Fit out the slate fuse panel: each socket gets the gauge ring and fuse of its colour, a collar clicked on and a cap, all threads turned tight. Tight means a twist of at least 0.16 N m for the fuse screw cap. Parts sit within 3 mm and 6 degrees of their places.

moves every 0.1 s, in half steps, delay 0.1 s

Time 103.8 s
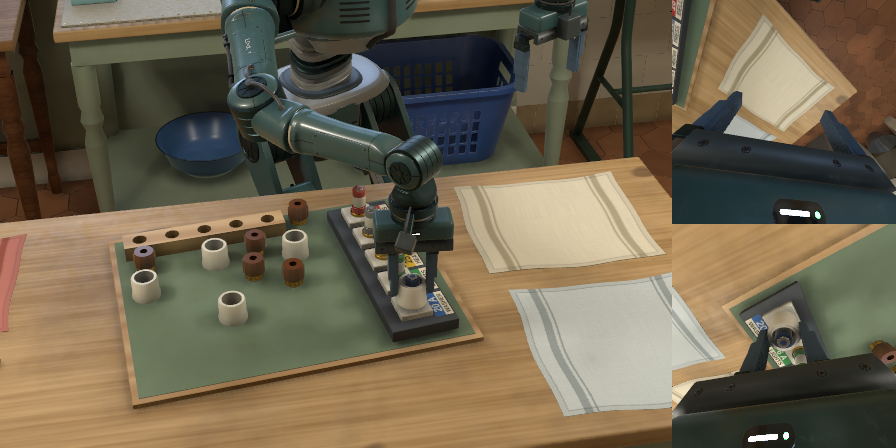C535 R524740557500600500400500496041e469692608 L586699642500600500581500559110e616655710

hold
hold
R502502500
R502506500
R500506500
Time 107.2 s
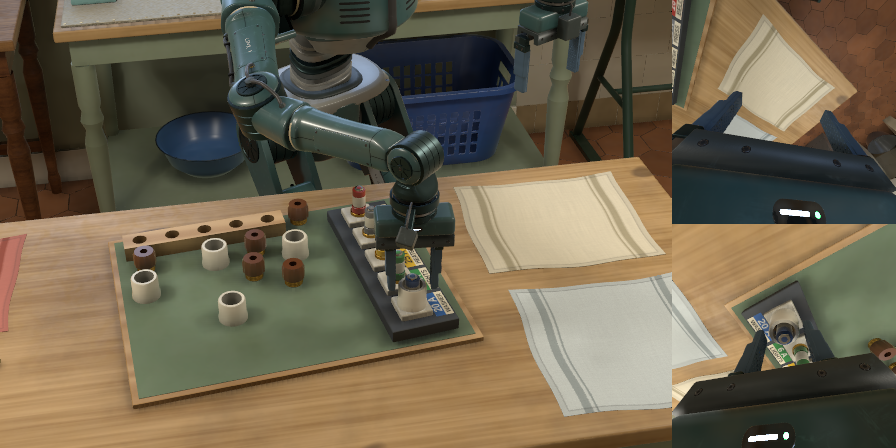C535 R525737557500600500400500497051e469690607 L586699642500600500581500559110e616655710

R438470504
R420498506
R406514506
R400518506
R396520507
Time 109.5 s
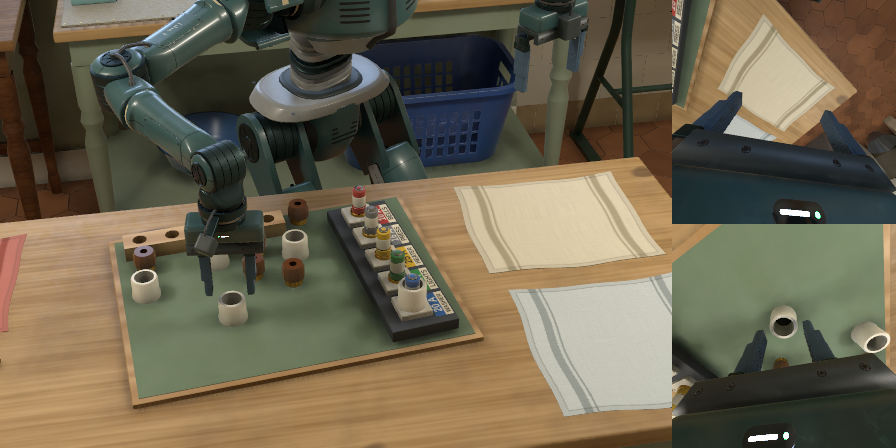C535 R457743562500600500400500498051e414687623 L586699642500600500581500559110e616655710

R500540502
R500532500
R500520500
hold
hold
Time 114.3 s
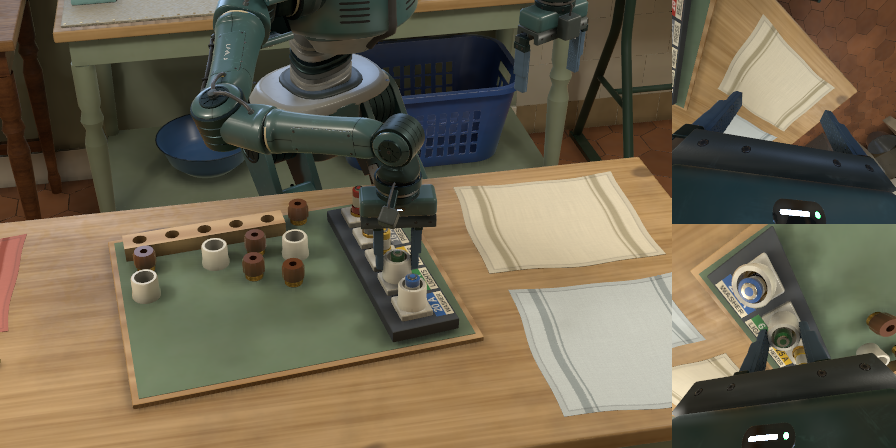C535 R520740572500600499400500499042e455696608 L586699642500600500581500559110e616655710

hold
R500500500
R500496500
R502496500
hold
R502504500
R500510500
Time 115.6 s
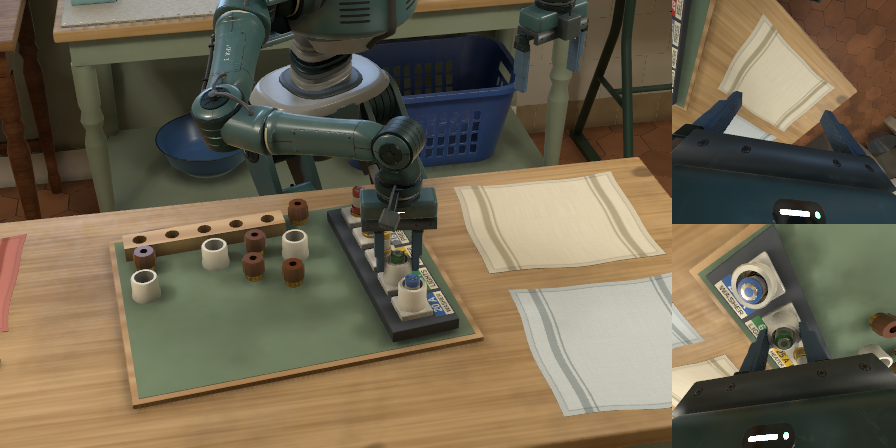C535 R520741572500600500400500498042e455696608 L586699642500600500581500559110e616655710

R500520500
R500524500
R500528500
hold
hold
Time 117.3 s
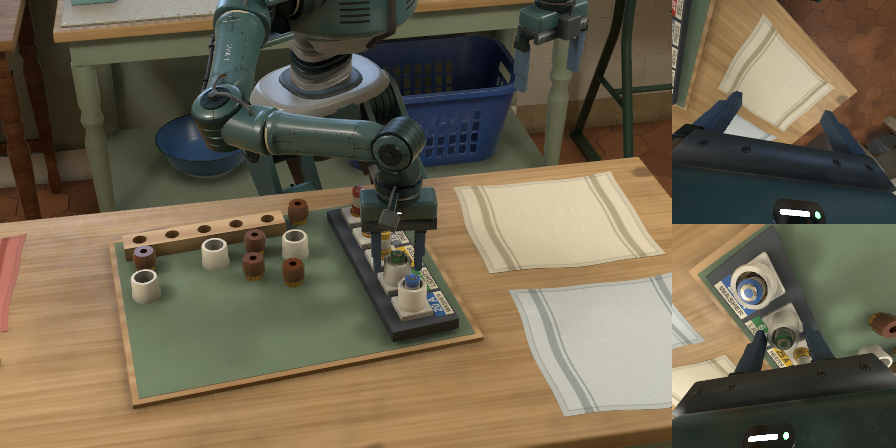C535 R520741572500600500400500499051e455696608 L586699642500600500581500559110e616655710

hold
R500476500
R496454500
R476442501
R452450502
R426472501
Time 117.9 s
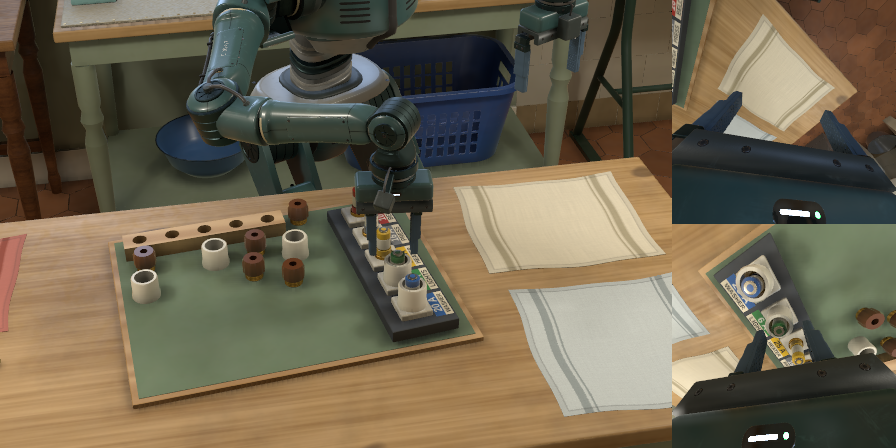C535 R517732573500600500400500499051e453693608 L586699642500600500581500559110e616655710

R410498503
R396512505
R392514505
R392514503
R390514504
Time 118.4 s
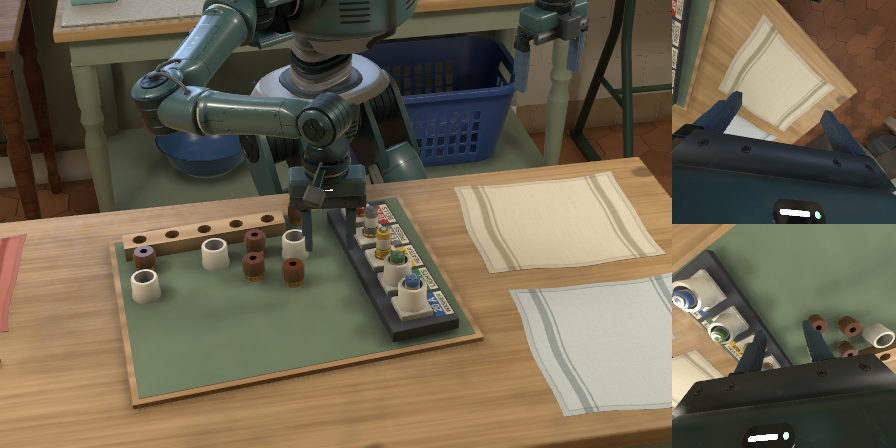C535 R491732574500600500400500499051e432691613 L586699642500600500581500559110e616655710

R390514504
R390512504
R390512504
R388514504
R390514504
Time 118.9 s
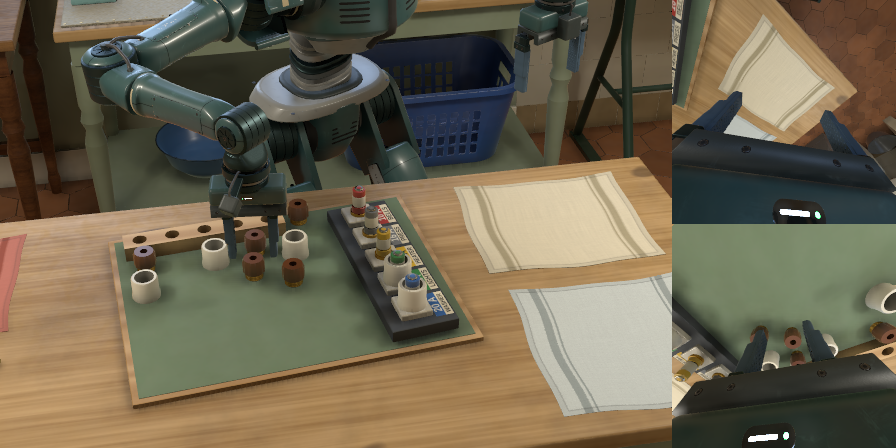C535 R462736575500600500400500498051e410685625 L586699642500600500581500559110e616655710

R390514504
R388514504
R390514506
R404512504498500502500
R418512502e481484529
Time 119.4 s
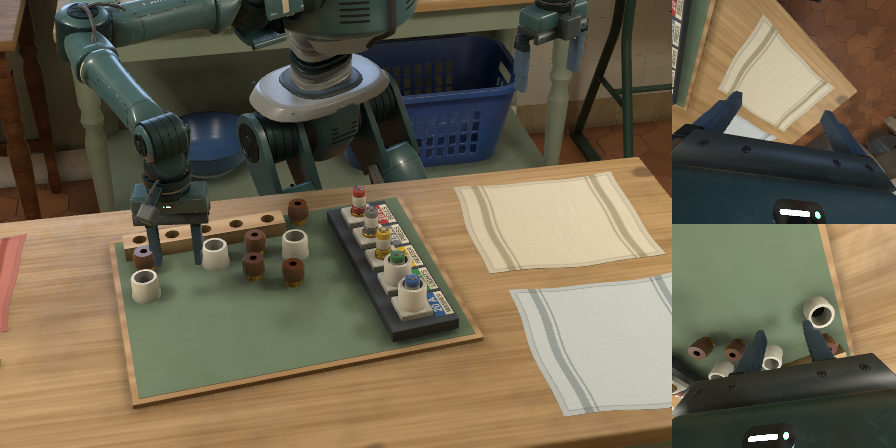C535 R434740576500600501400500499051e398674639 L586699642500600500581500559110e616655710

R440514501e488492520
R460516501
R478514503
hold
hold
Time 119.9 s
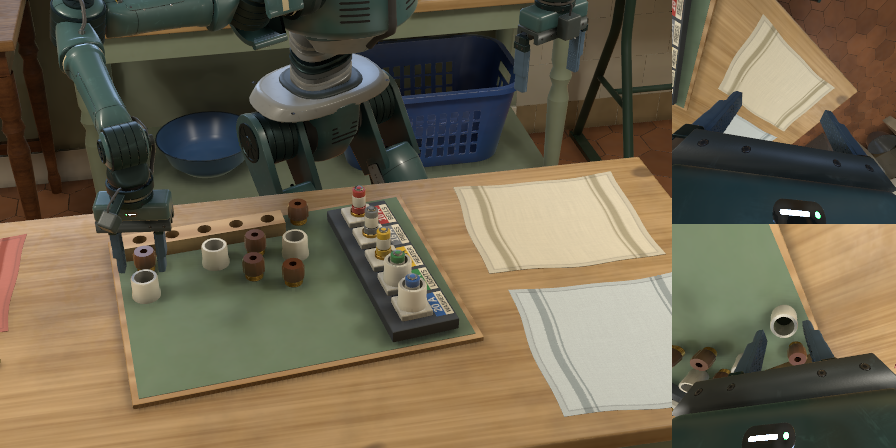C535 R422743577500600500400500498051e395671644 L586699642500600500581500559110e616655710

R500500500
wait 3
R500516500500502500500
R500534500
R500540500
R500532500
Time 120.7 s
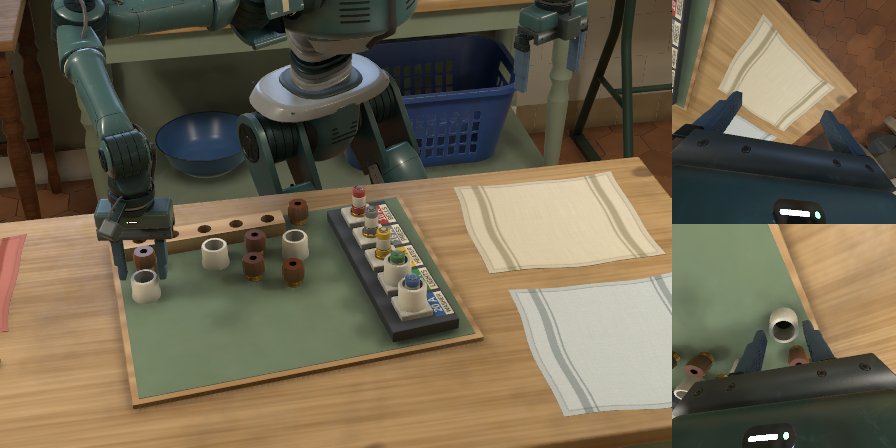C535 R422748577500600500400500499051e395671643 L586699642500600500581500559110e616655710

R498518500
hold
R500502500
R502500500500500500460
R502500500500500500460
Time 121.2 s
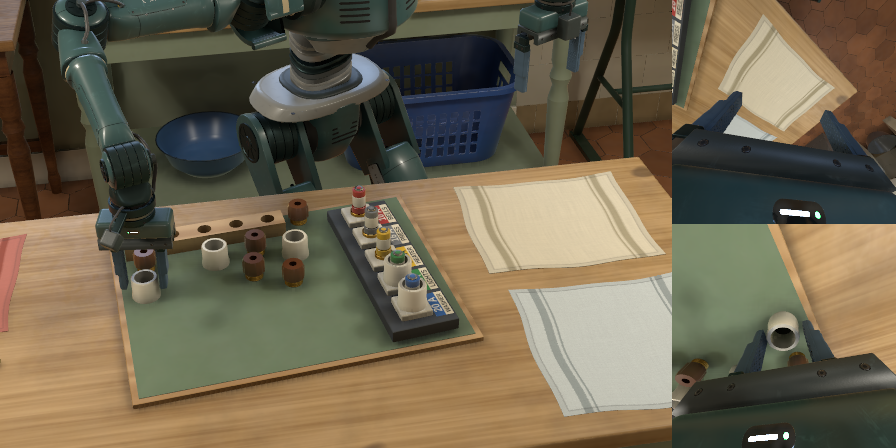C535 R422751577500600500400500499051e396672642 L586699642500600500581500559110e616655710

R500500500500500500460
R500500500500500500460
R500500500500500500490
R500500500500500500490
R500500500500500500490
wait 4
R504476501
R514454502
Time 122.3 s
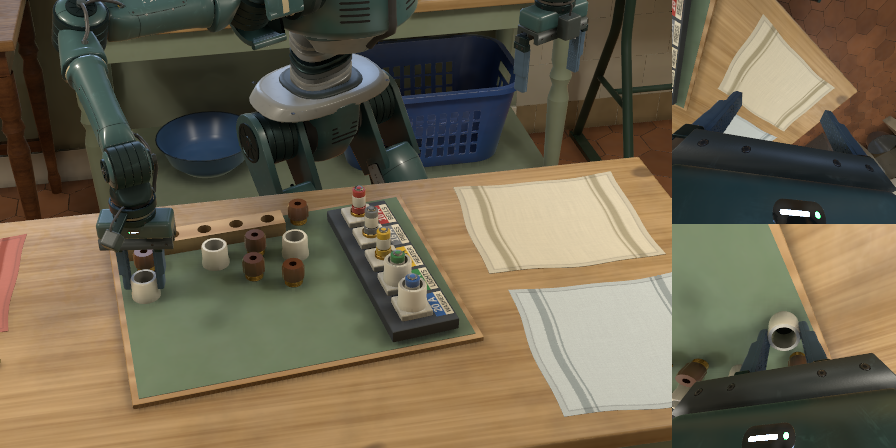C535 R422751577500600500400500499041e396672642 L586699642500600500581500559110e616655710

R543448505
R571456507
R596468510502500498500
R608476513
R613480514
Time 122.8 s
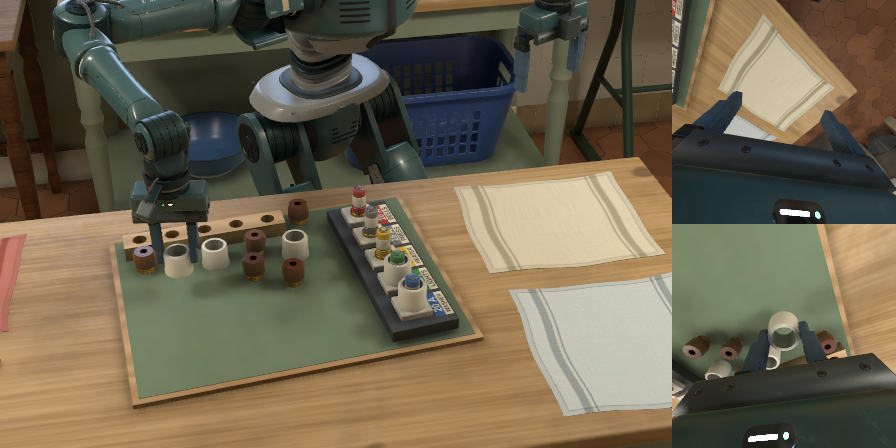C535 R438740579500600501400500500041e397673641 L586699642500600500581500559110e616655710

R615480514
R615480514
R613480514
R615480514
R615480514e568534445
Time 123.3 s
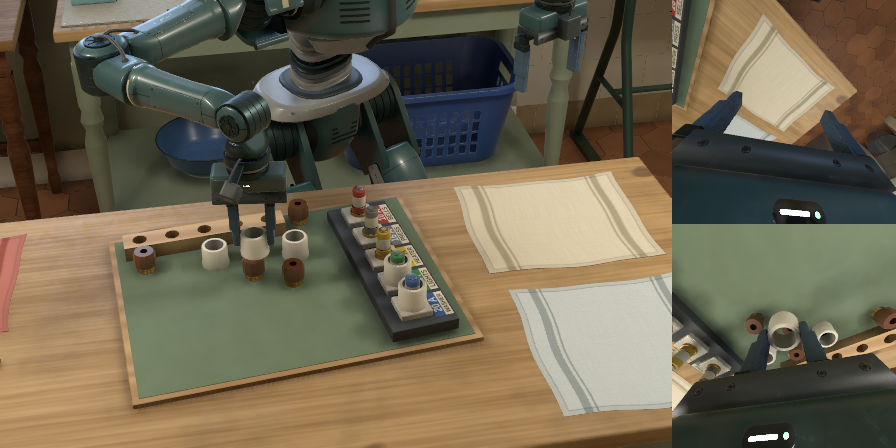C535 R471734582500600500400500500041e410685626 L586699642500600500581500559110e616655710

R615480514e576526446
R615480514
R610482512
R606482513
R596484512
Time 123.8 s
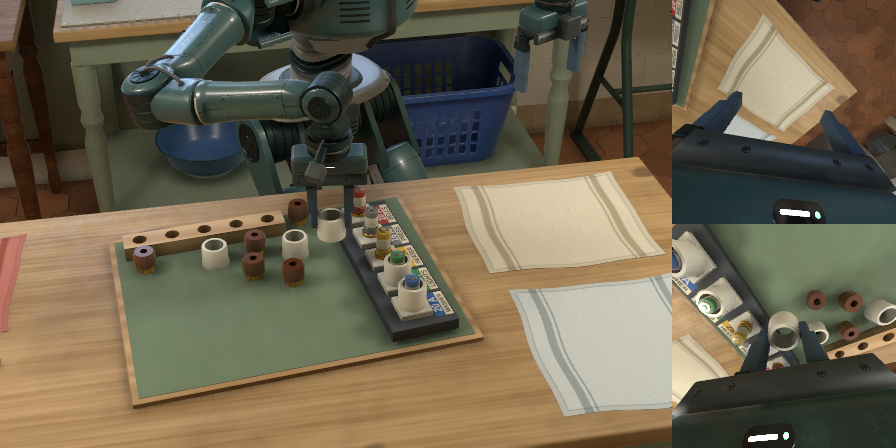C535 R498729585500600500400500500041e428690615 L586699642500600500581500559110e616655710

R580488510
R562496508
R543504507
R523506503
hold
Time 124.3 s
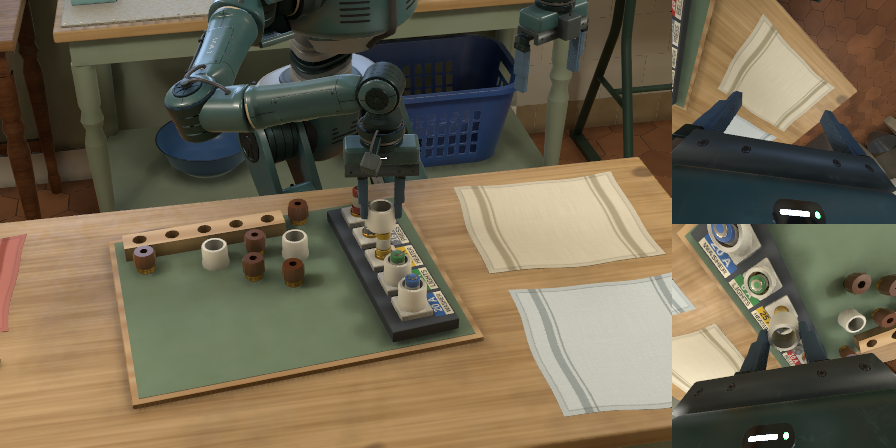C535 R515728587499600500400499500041e445692609 L586699642500600500581500559110e616655710

hold
hold
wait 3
R500516500
R500532500
R500542500
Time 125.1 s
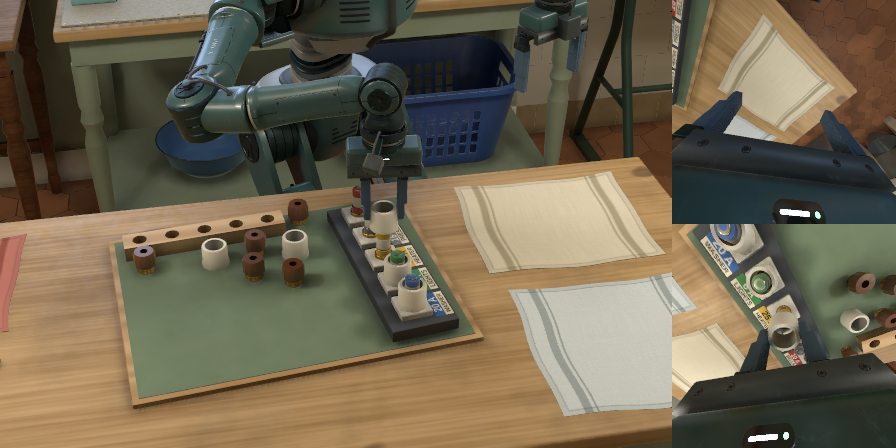C535 R515729588500600500400500500041e446693609 L586699642500600500581500559110e616655710

R500542500
R500538500
R500532500
R500524500
R500516500
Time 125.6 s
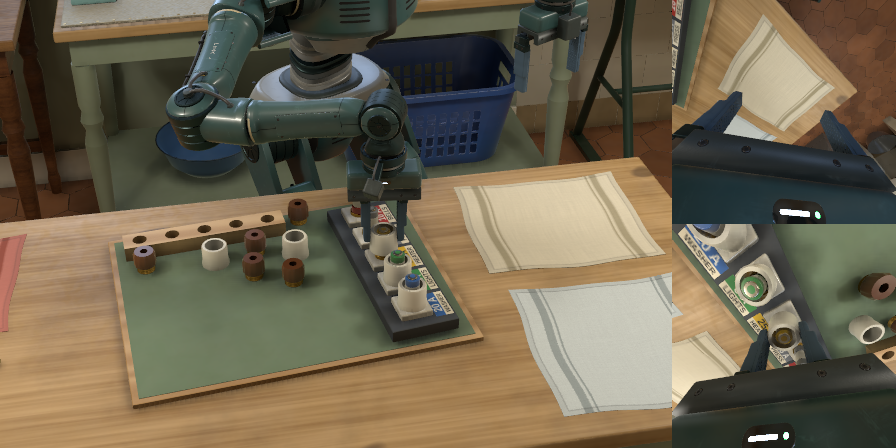C535 R515739587500600500400500500041e445696610 L586699642500600500581500559110e616655710

R500506500
hold
hold
R500504500
R500508500
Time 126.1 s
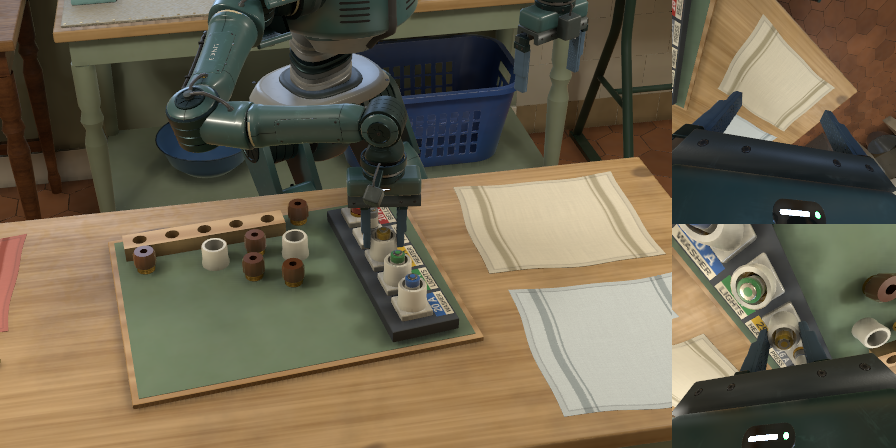C535 R515741587500600500400500500041e445697610 L586699642500600500581500559110e616655710

R500514500
R500518500
R500522500
R500526500
hold
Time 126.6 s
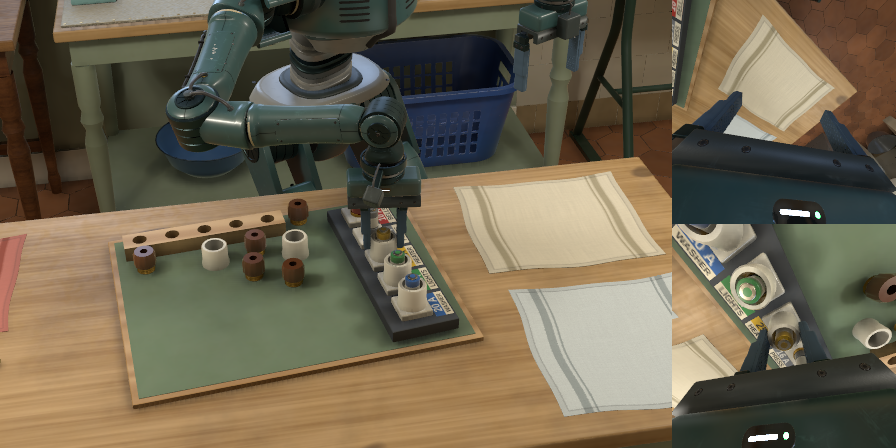C535 R515742587500600499400500500041e445698610 L586698642500600499581500559110e616655710

hold
R498516500
R498506500
R498500500
R498496500500502500500
hold
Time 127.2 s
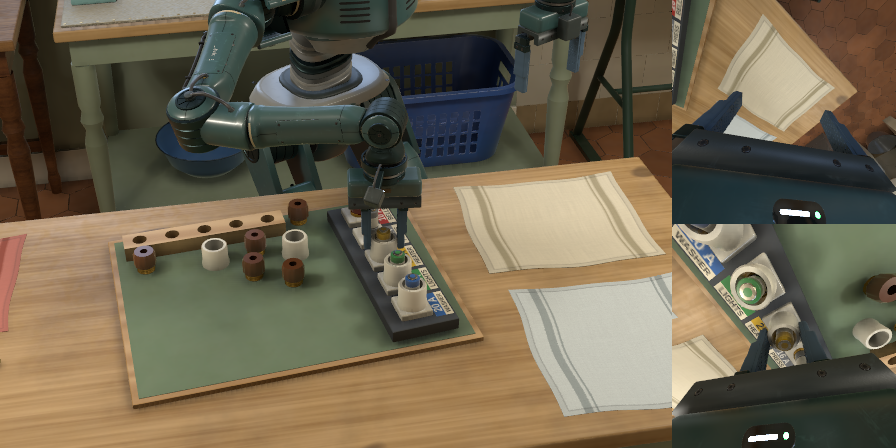C535 R515742587499600499400499500041e445698610 L586699642500600500581500559110e616655710

hold
hold
R500496500500500500510
hold
hold
hold
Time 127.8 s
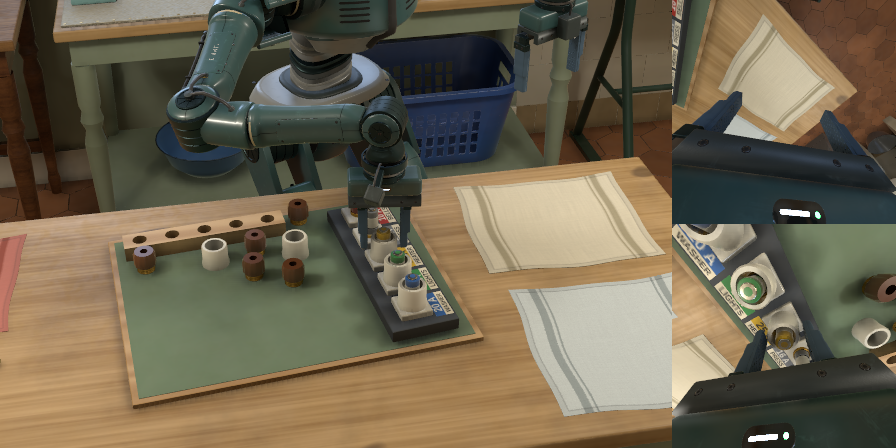C535 R515741587499600499400499500051e445697610 L586699642500600500581500559110e616655710

R500500500
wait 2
R500478500
R496458500
R480446502
R458450505
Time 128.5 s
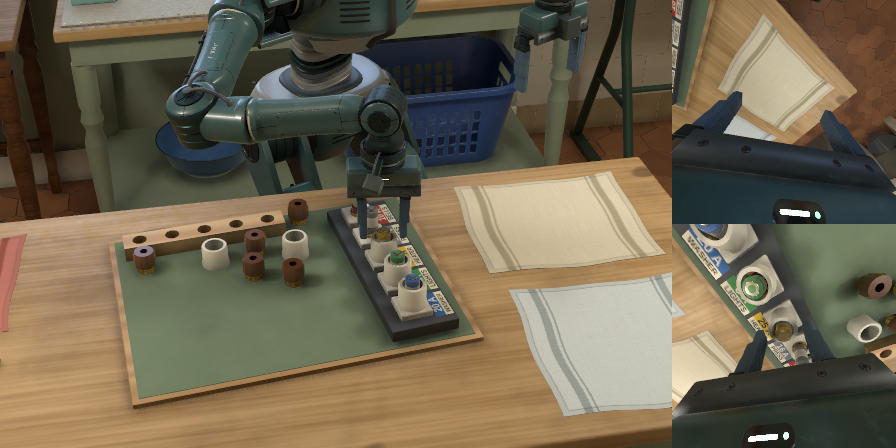C535 R514736588499600499400499500051e445696610 L586699642500600500581500559110e616655710

R436472508
R417498510
R405516514502502500500
R401518514
R399518515
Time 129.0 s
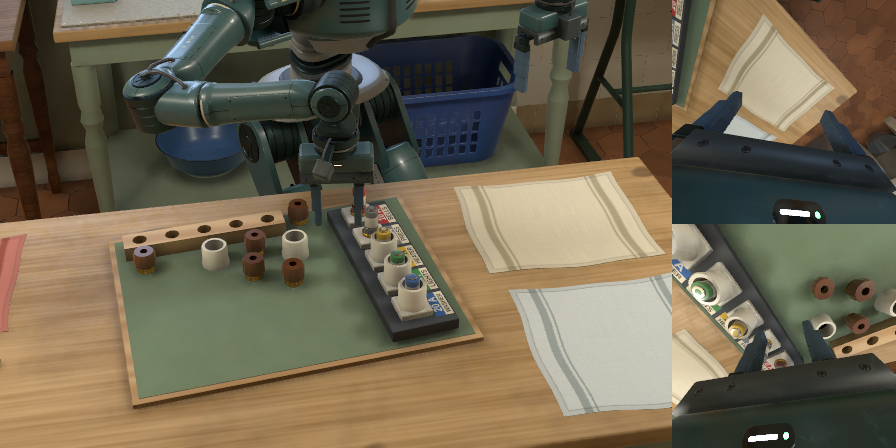C535 R495733590500600500400500501051e428691615 L586699642500600500581500559110e616655710

R399518513
R397520513
R399520513
R399518513
R401518514
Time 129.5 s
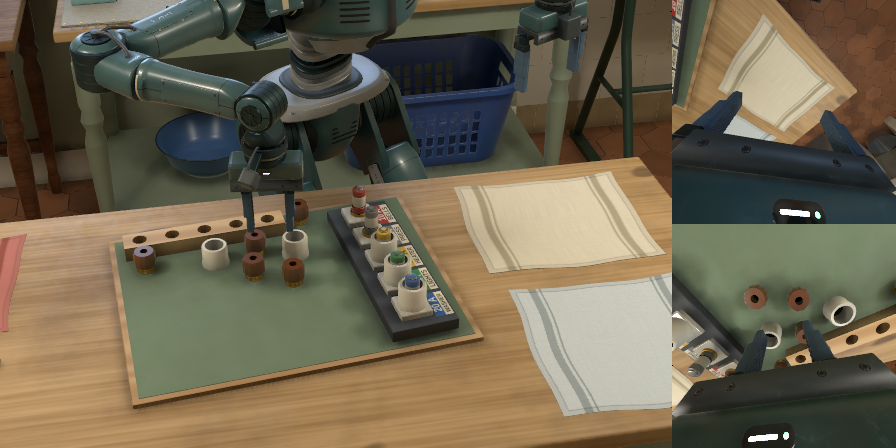C535 R468738594500600500400500500051e405681630 L586699642500600500581500559110e616655710

R409516513
R423516510
R444518507e478478537
R462520505
R482512502
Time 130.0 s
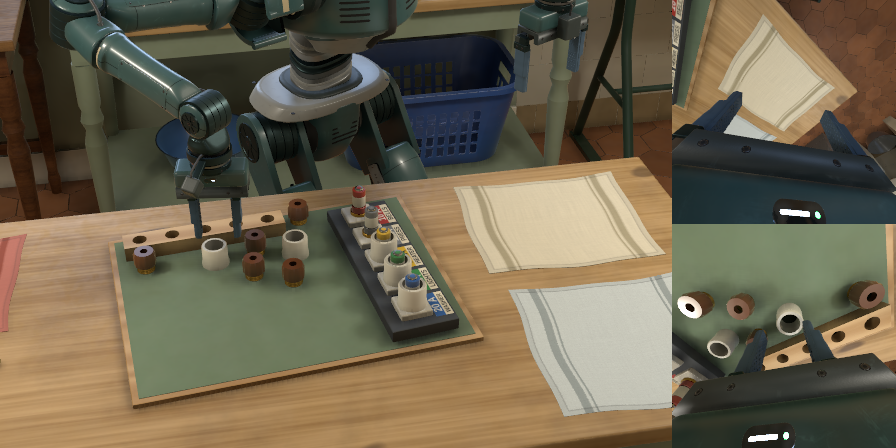C535 R449743597500600500400500500051e395669644 L586699642500600500581500559110e616655710

R494506501
hold
R500500500
hold
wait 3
Re500510500
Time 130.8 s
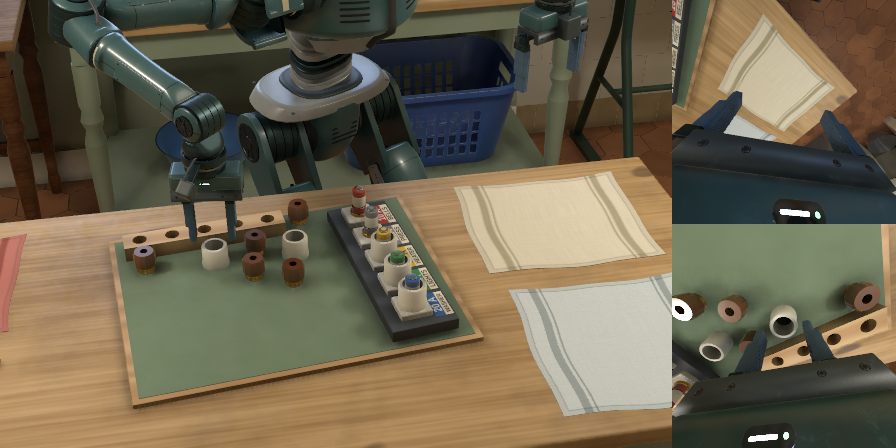C535 R447744597500600500400500501051e394669646 L586699642500600500581500559110e616655710

Re496520502
hold
Re498518500
R500500500500500502500e498522500
R500498498e498520500
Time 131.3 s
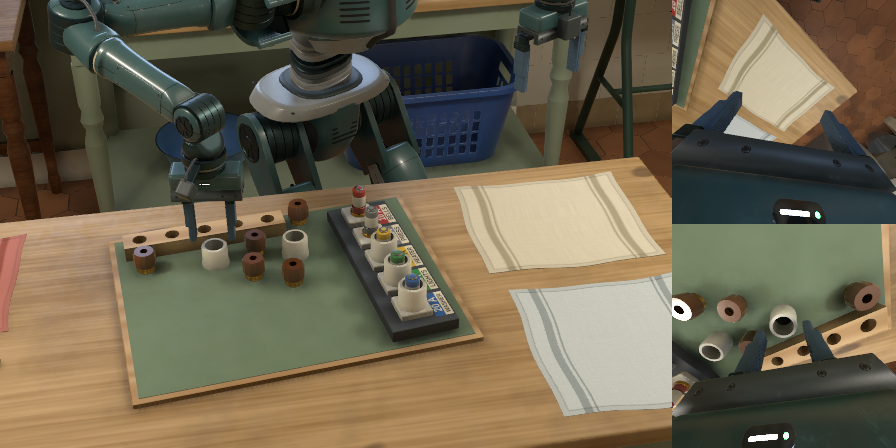C535 R447744597500600500400500501051e394672646 L586699642500600500581500559110e616655710

Re496518502
hold
Re499518504 Le500498500
Re499520504
Re499520504 Le500502498
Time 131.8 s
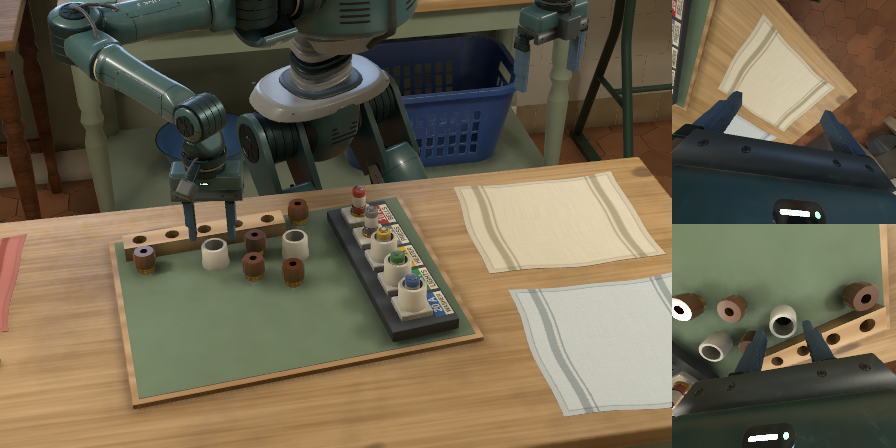C535 R447744597499600500400499501051e393677647 L586699642500600500581500559110e616655710

hold
hold
hold
R500500498
hold
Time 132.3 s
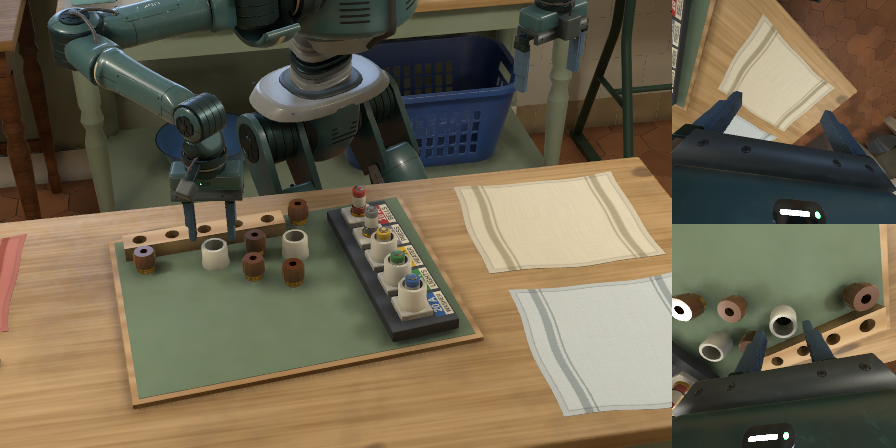C535 R447744597499600501400499501051e393680647 L586699642500600500581500559110e616656710

hold
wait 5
R500516502498500500500
R500534502
R500538502500502498500
R500532500
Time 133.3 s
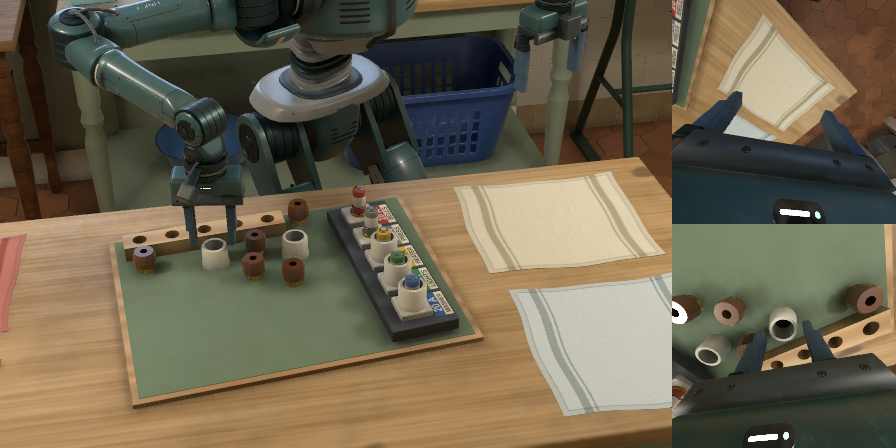C535 R447747597499600500400499501051e393679647 L586699642500600500581500559110e616656710

R500520500
hold
hold
R502500500500500500460
R500500500500500500460
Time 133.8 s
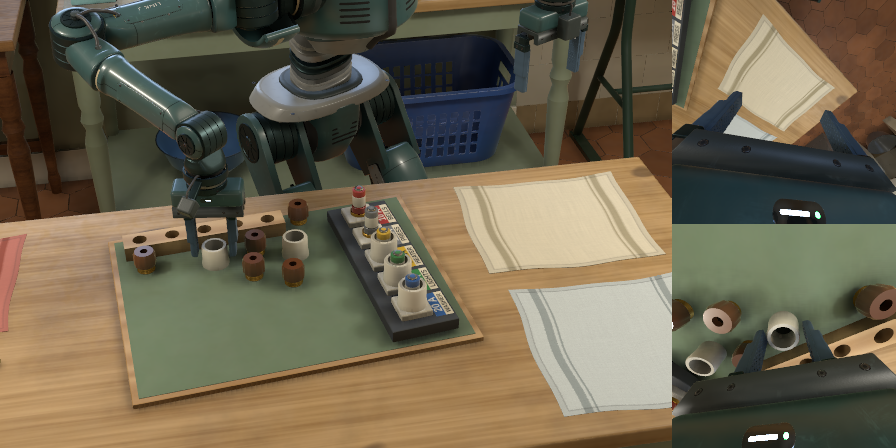C535 R447752597500600500400500501051e393679646 L586699642500600500581500559110e616656710

R500500500500500500460
R500500500500500500460
R500500500500500500490
R500500500500500500490
R500500500500500500490
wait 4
R502478500
